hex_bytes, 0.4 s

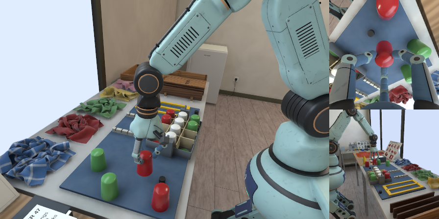R -28 412 460, 0 100 0, -100 0 -9, 38, tips 0 -27 146, 24 13 146, -23 14 146. Base. Camera 1331, 4 47 88, 100 -8 0

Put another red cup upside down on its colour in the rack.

4486E25E18078157A9D52800800800800800800800800800800800800
